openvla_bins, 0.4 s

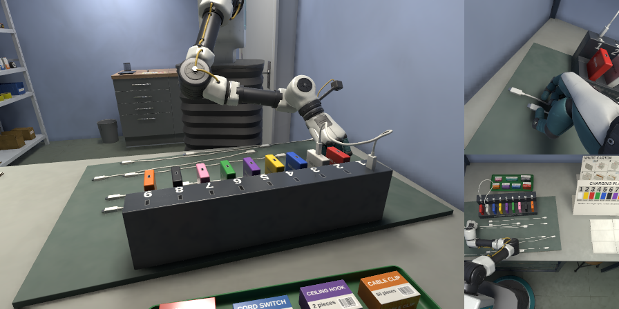R 305 10 765, 39 82 42, 20 37 -91, 8, tips 17 31 107, 18 63 108, 6 43 74, -10 40 66, -22 39 60. Base. Camera 347, -2 -92 -39

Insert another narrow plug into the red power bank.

128 142 134 132 132 116 21 128 128 128 128 128 128 128 128 128 128 128 128 128 128 128 128 128 128
